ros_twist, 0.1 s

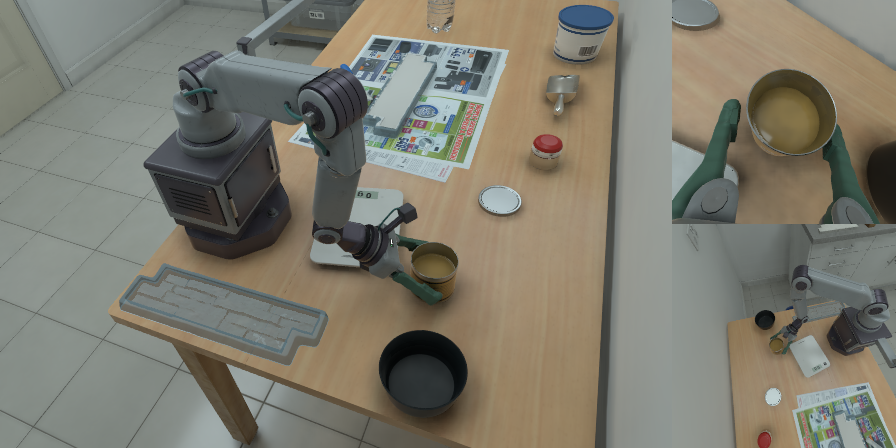R 430 -43 44, 69 32 -65, 41 -91 0, 100. Camera 532 -579 750, -31 61 -73, 92 38 -8

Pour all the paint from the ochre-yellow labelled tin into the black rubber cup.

twist: {linear: {x: 0.023, y: 0.007, z: -0.021}, angular: {x: 0.00, y: 0.00, z: 0.00}}
gripper: {position: 0.100}
